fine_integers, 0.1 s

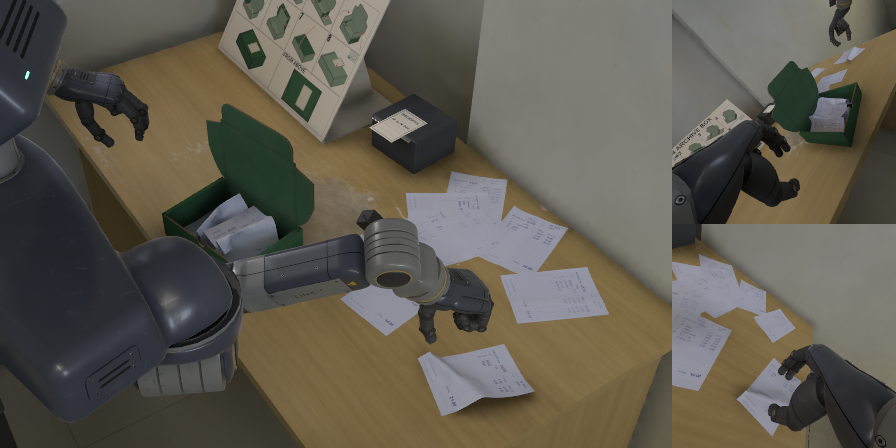R 478 -269 102, 0 0 -100, 94 -33 0, 44, tips 15 18 124, 23 76 125, 7 76 125, -10 40 66, -21 39 59. L 420 386 137, 22 -22 -95, -67 67 -31, 41, tips 15 -19 124, 23 -74 125, 6 -74 125, -10 -40 66, -21 -39 59. Base. Camera -251 -726 1060, 55 50 -67, 68 -73 0
47842,-26941,10249,-25558,-18174,10,4359,1463,1758,12429,2327,7623,12499,655,7611,12507,-971,4035,6555,-2099,3947,5925,42006,38600,13711,-11434,27613,-4445,4064,1527,-1874,12418,2342,-7448,12543,640,-7429,12529,-1011,-4027,6623,-2133,-3869,5930,0,0,0

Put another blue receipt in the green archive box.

48159,-29271,8914,-26765,-16348,25,4376,1475,1736,12430,2325,7627,12497,653,7615,12504,-977,4030,6559,-2146,3955,5853,41997,38606,13690,-11437,27617,-4447,4071,1537,-1894,12418,2338,-7443,12546,616,-7475,12555,-1028,-4035,6605,-2079,-3870,5965,0,1,2
